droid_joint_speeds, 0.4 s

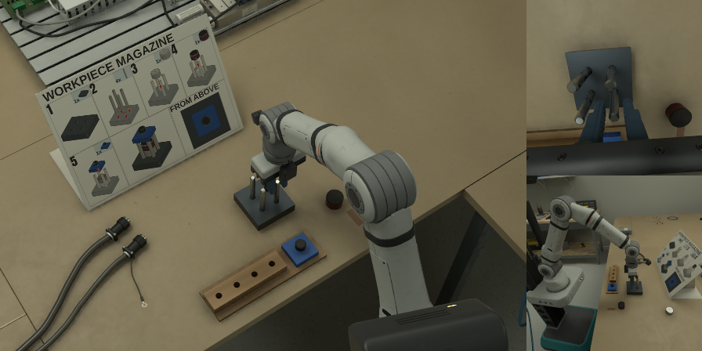R joints -2 26 103 0 51 -6, 580 21 92, 0 0 -100, 15 -99 0, 22. Torso joints 384. Camera -321 535 1702, 49 -26 -84, -44 -90 2

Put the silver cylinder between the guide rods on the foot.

[0.06, -0.03, -0.33, 0.00, 0.36, -0.06, 0.80, -0.001]
